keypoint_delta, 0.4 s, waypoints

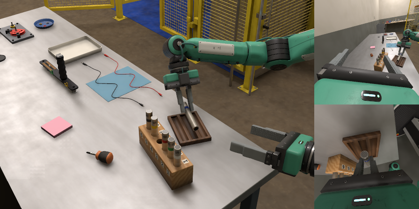R 81 807 1061, 17 77 -61, 96 0 27, 19. L 177 566 636, -84 7 53, 53 32 79, 110. Camera 874, -1 60 80, 100 2 0

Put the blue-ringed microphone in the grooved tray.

R498516496516499504480500494 L500500500500500500500500500
